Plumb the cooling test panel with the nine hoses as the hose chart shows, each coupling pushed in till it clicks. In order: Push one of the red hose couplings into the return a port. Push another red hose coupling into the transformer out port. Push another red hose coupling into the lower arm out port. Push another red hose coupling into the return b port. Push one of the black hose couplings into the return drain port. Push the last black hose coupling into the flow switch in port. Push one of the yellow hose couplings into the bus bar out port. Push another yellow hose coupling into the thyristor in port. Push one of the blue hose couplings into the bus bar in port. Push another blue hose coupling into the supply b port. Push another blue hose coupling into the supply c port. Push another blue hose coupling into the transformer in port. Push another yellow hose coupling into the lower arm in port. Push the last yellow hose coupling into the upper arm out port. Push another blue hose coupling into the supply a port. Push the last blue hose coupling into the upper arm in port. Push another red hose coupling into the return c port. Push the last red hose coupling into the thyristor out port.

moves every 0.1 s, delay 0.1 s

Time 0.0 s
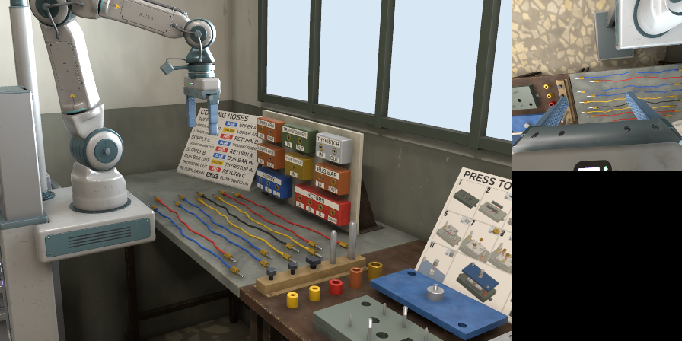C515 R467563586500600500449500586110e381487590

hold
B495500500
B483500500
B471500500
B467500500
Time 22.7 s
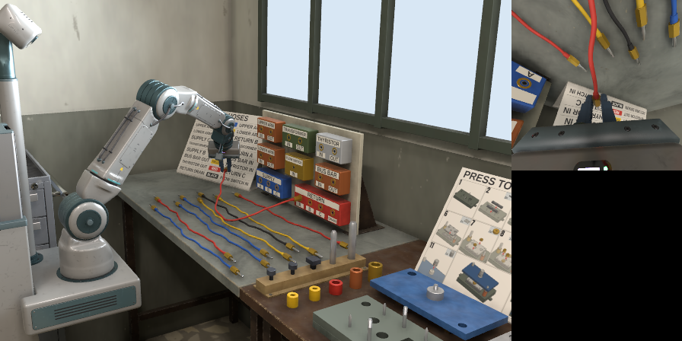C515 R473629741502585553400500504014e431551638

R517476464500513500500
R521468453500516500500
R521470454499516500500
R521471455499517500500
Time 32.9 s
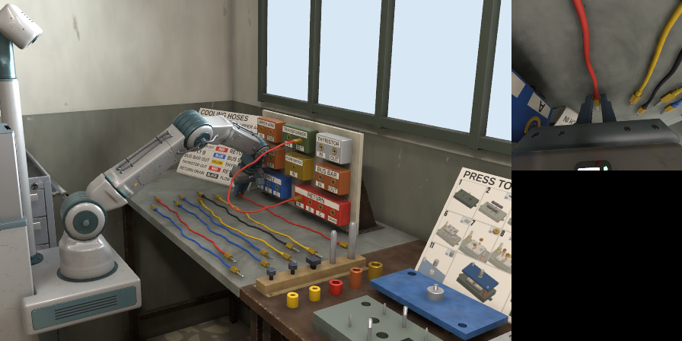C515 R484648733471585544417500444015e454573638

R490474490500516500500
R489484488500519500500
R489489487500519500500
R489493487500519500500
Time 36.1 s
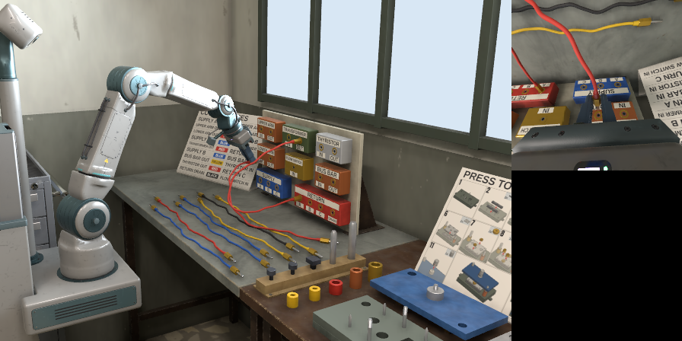C515 R498613708545585527448501586015e411540632

hold
hold
hold
R507498503
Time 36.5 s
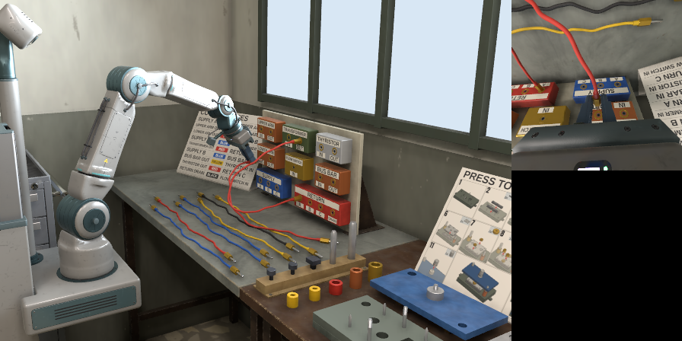C515 R498613708545585527448501586015e411540632

R514498507
R516499509
R514500508
R513499508501500499500
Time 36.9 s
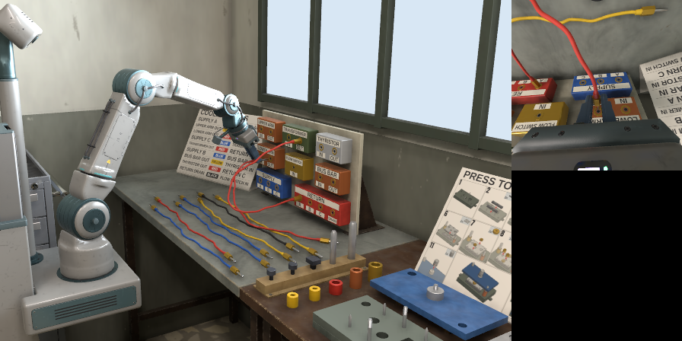C515 R503613711545585527448501586015e415542635

R514499508
R514499509
R515499509
R517499510
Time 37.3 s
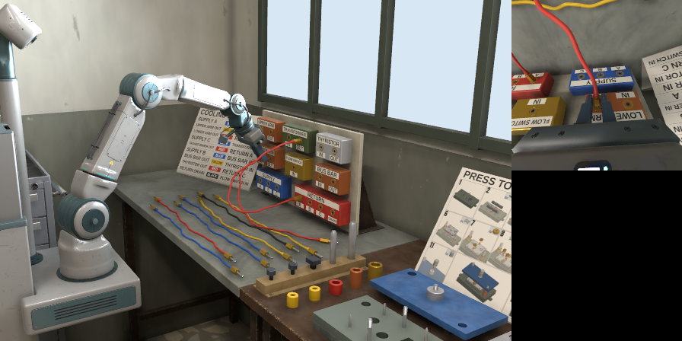C515 R508612714545585527448500586015e419545638

R517500510
R513500508
R508499505
R503499503
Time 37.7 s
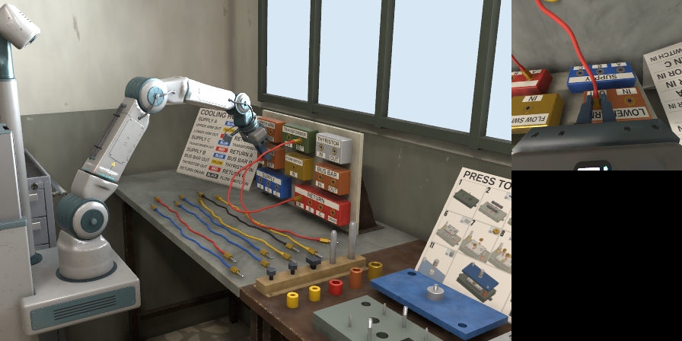C515 R511612716544586526448500586015e423548641

R499499500
R498499500
hold
hold
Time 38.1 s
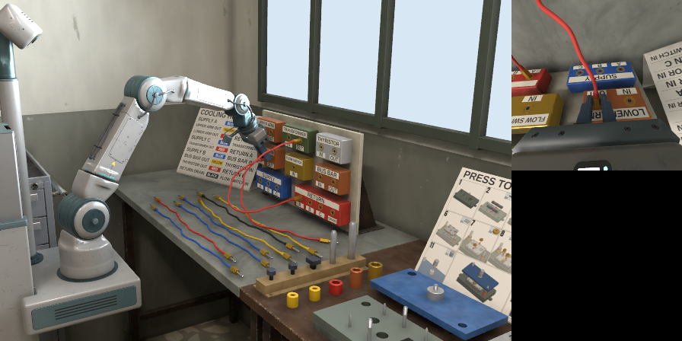C515 R511613716546585527448500586015e421547640

R499499499500500500514
R499499499500500500511
hold
hold
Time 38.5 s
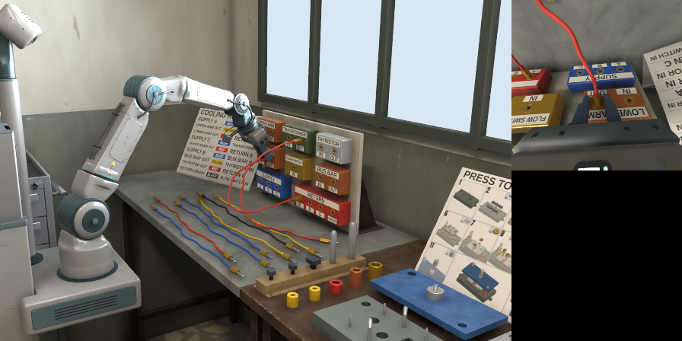C515 R510612715546585527448500586026e421547640

R499499499
R491491495
R482482489
R476475482500501500500
R477474477500503500500
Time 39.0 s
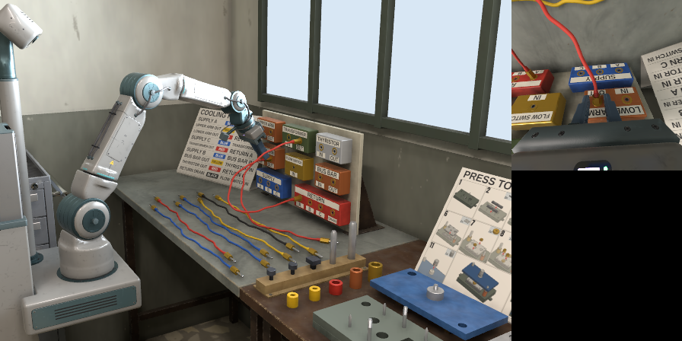C515 R507609714546585527448500586026e418544637

R482474469500507500500
R487474460500512500500
R492474453500515501500
R495475450499516501500
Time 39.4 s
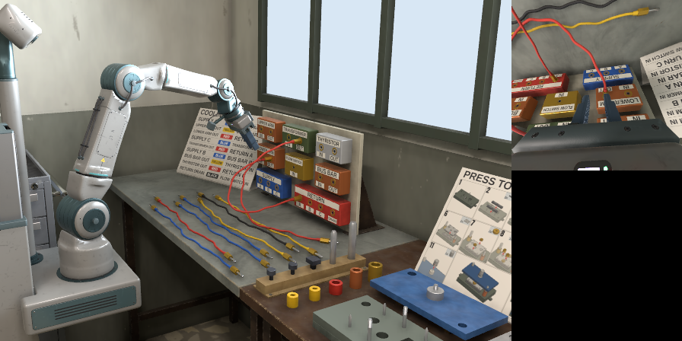C515 R499598701548584523457500590026e407537628

R501477448499517502500
R505481447499517504500
R512485447498516506500
R517489447498515508500
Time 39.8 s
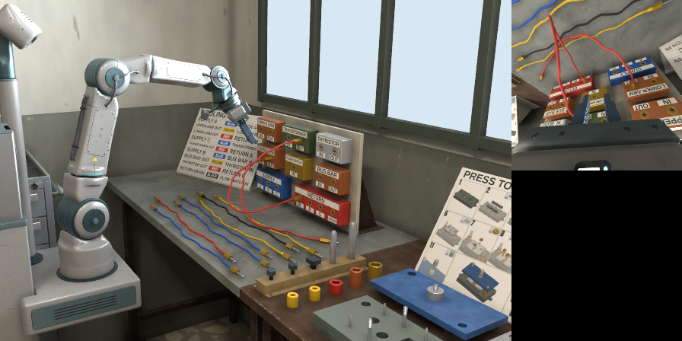C515 R498589680550586511479499598026e400533619

R522494450499514510500
R526497451499513511500
R530500454500512511500
R532503456500511511500
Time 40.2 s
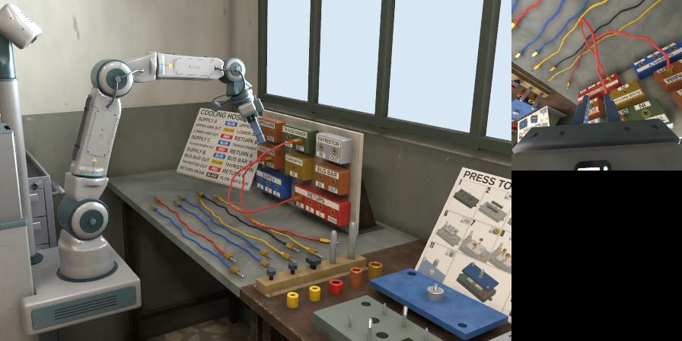C515 R507585659539592501499500600026e406534619

R534509458500512509500
R535516461501513506500
R535524467500514502500
R535531472500514498500
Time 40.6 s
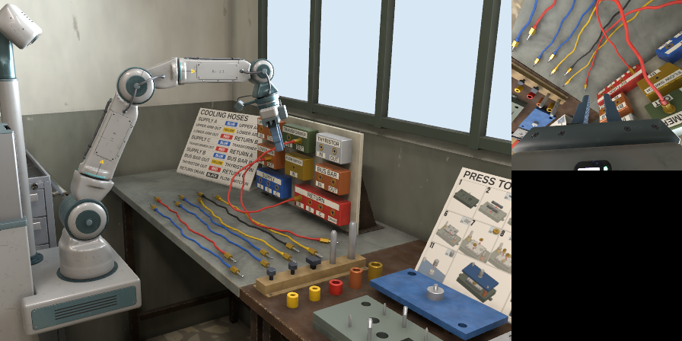C515 R521589641527596496516500599026e421540621

R534538480498514495500
R532542485497514492500
R529545491495514489500
R527547493495513488500
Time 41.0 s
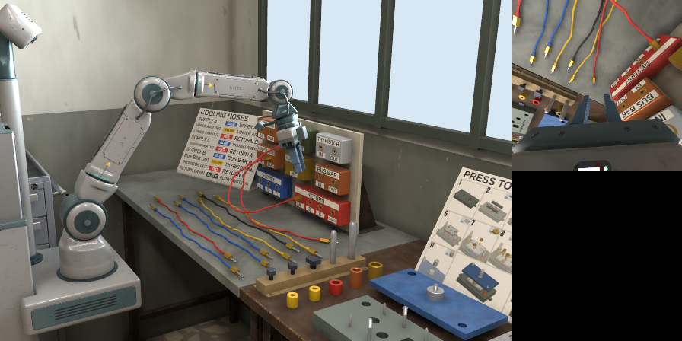C515 R535604632530595488536500593026e431546624

R525546494495512488500
R523544493495511490500
R519542493495508492500
R515540491496506494500
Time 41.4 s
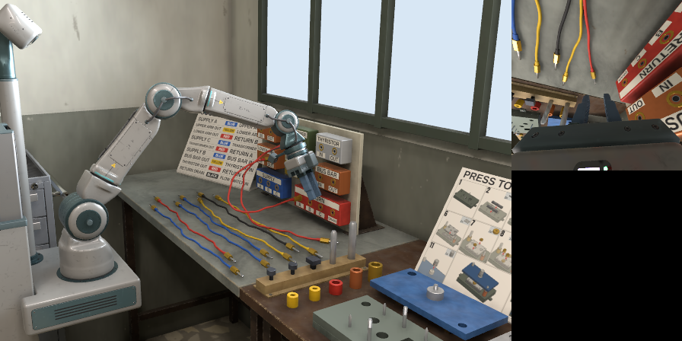C515 R546622629540588475552500585026e437552631

R511537489498503496500
R508533488
R504520492
R501508497
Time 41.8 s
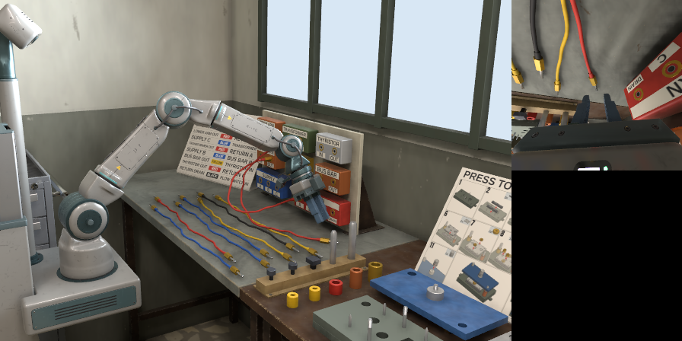C515 R551638624544585470557500582026e442559635

hold
hold
R501509498500494500500
R501517497500488500500
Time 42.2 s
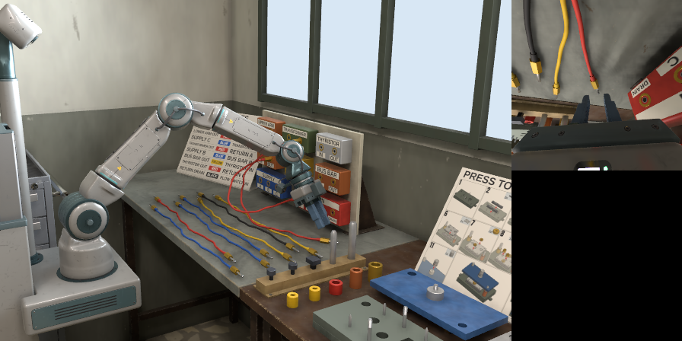C515 R551640624544585470557500582026e443559635

R501521496500489501500
R500519498500493500500
R500518499500496500500
R500515500
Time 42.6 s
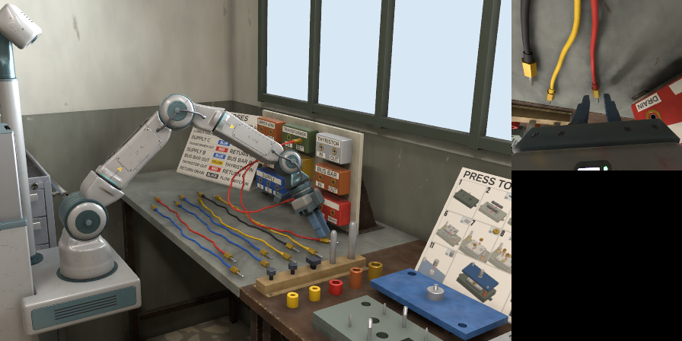C515 R552647622547585476545500589026e445559632

R500508500
hold
hold
R500501500500500500474
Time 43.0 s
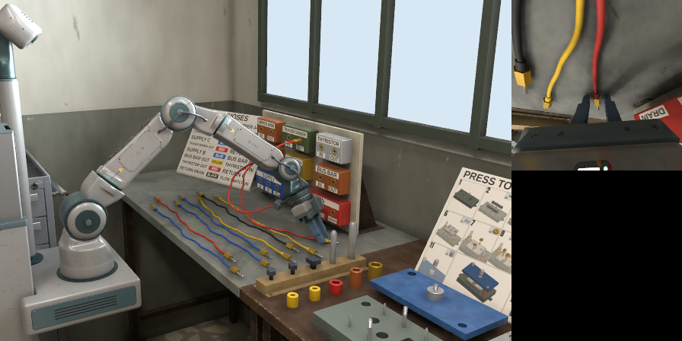C515 R552651622548585477544500590026e446560633

hold
hold
hold
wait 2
R499484500
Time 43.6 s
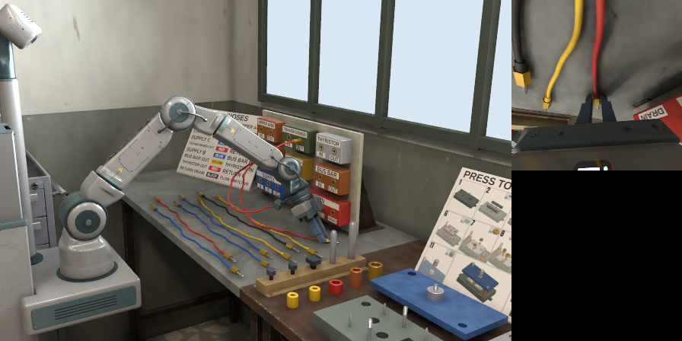C515 R552651623548585477543500590015e446560633

R497468501500498500500
R489460505501492500500
R481467509502486500500
R476476512503483499500
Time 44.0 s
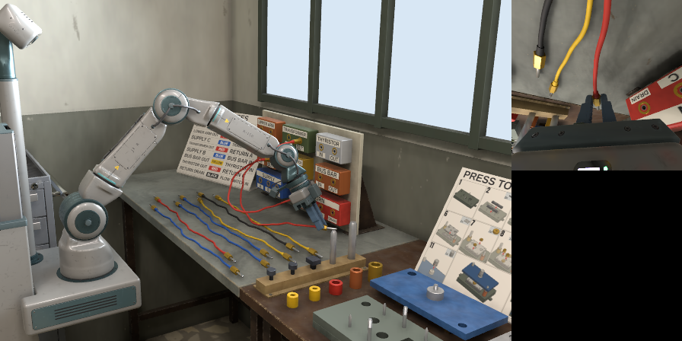C515 R549640624550585481537499593015e441555630

R475483513504483499500
R483491508502489500500
R494497503501495500500
hold
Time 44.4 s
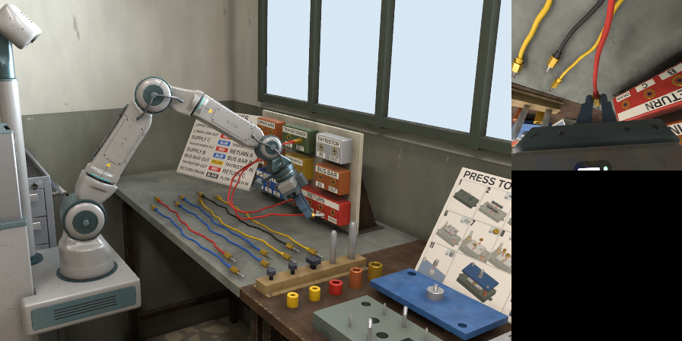C515 R540633628553585494518496598015e431545621

hold
hold
hold
R488495505501493500500
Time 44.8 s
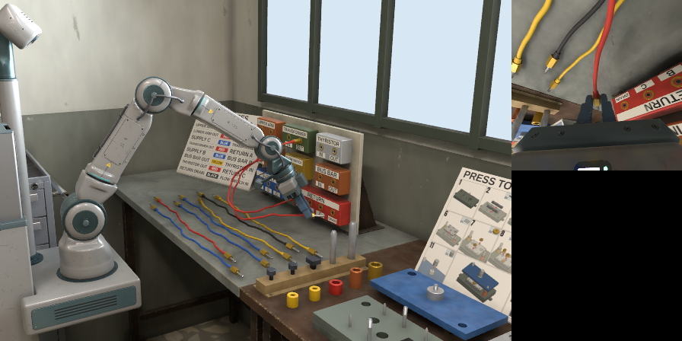C515 R541634628553585495518495598015e431545620

R477490511503485501500
R470486513504481500500
R471487514504480501500
R471488515504480501500
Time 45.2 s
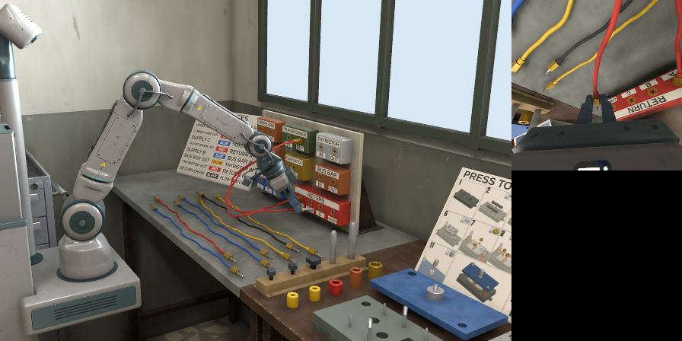C515 R533630631553585506501492600015e425541614

R472487514504480501500
R472488514504480501500
R474490516503480501500
R480495521503481502500
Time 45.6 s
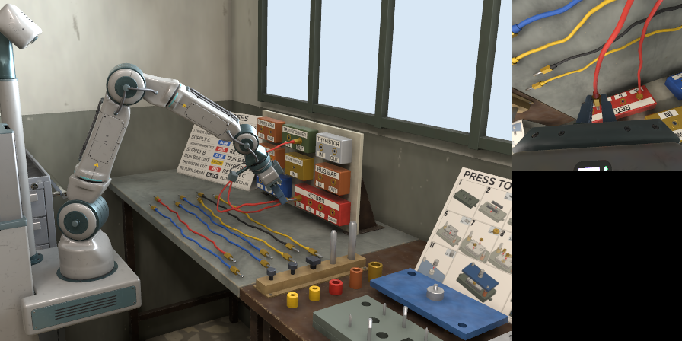C515 R520625638547584527470487594015e417537604

R489502526503482502500
R503510526503487501500
R514517524502493501500
R520520521
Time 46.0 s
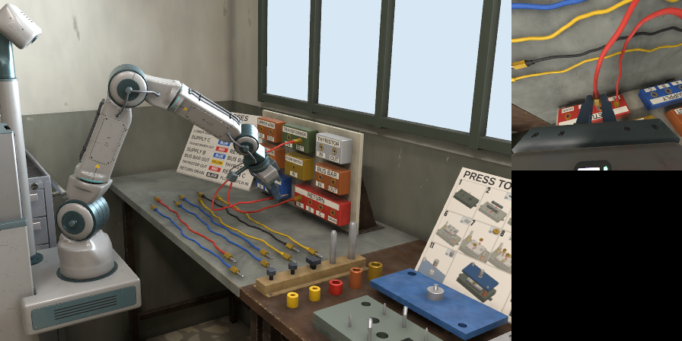C515 R517627648538584539451483585015e419537601

R522520519500499500500
R522519518
R521518517
R513512510
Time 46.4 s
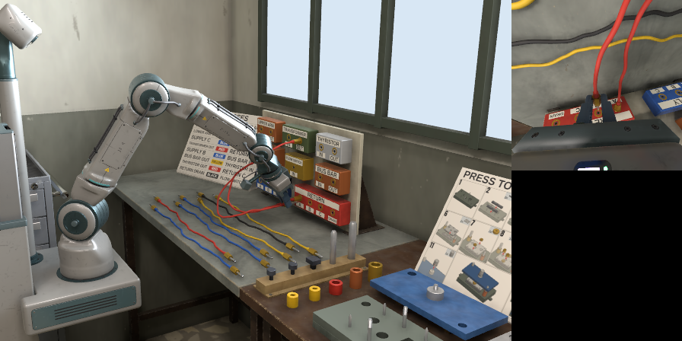C515 R527635656537584540449483584015e431544604

R505504503
hold
hold
hold
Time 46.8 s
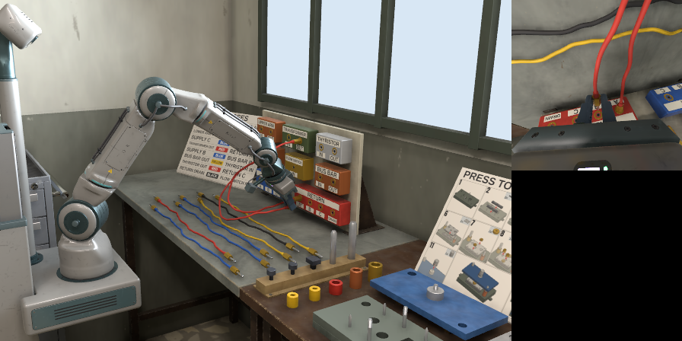C515 R529637658538584540449483584015e435546605

hold
R507499503
R514498506
R516498508
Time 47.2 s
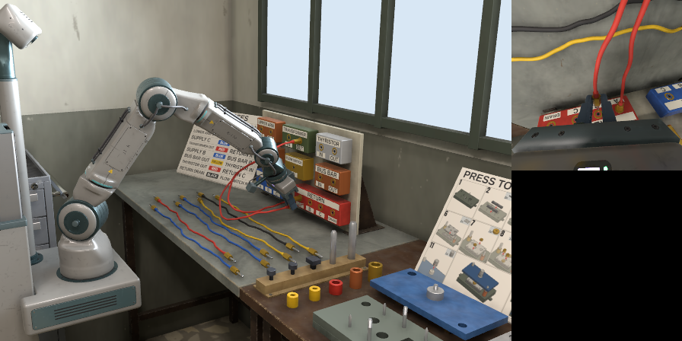C515 R531637659538584540449483584015e436546606

R513499507
R513499507
R514500508
R514500509
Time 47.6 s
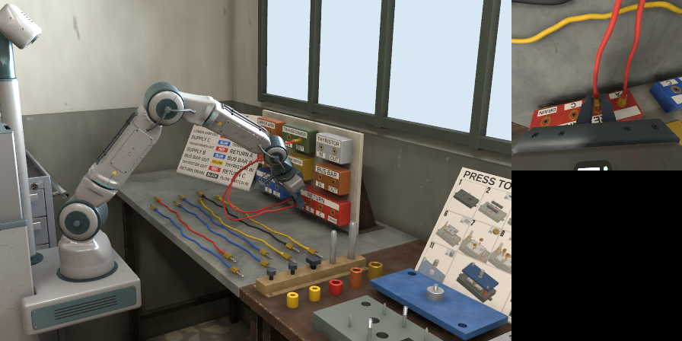C515 R536636662537584540449483584015e440550608

R515499509
R517500510
R517500510
R513500508
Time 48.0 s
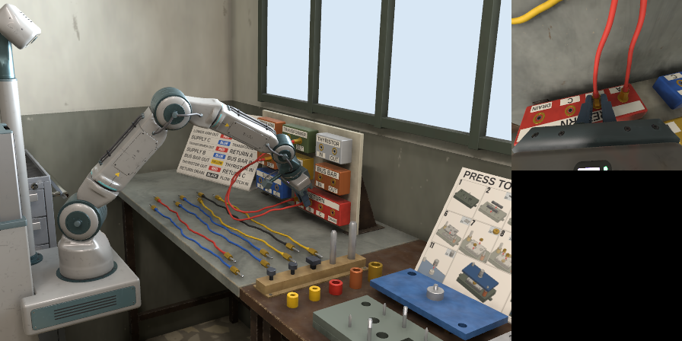C515 R541636665536584539449483584015e444553611

R509499505
R504500502
R500500499
R499500499
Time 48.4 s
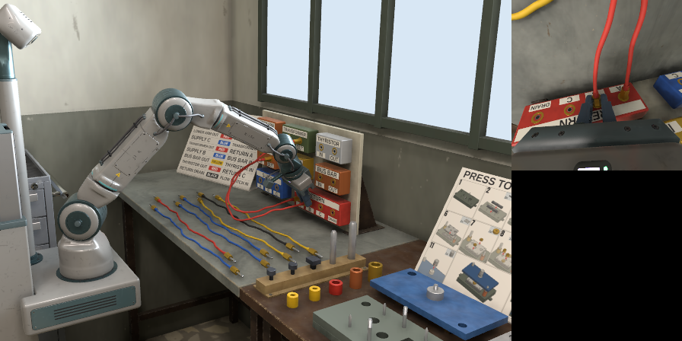C515 R542636665536585539449483584015e445554611

hold
R499499500
hold
R499499500500500500514
R499499500500500500511
